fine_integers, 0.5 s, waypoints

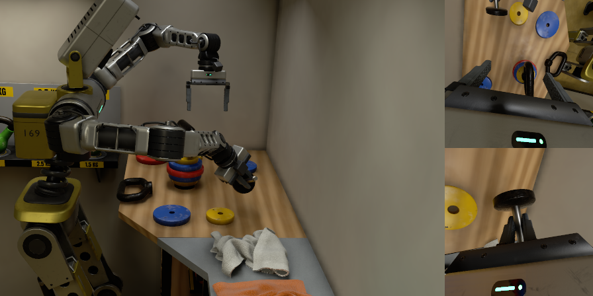R 570 -39 122, 59 35 -72, 55 48 68, 16. L 441 136 309, 2 -21 -98, -100 -7 0, 110. Base. Camera 330 -1621 813, 9 94 -34, 100 -7 6
56971,-3938,12227,11214,23297,8625,1571,44102,13644,30897,21883,-20368,2328,11000,0,0,0

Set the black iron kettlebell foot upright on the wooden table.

56888,428,10013,5048,22767,4777,0,44044,13654,30929,21882,-20371,2336,11000,-2,5,-1
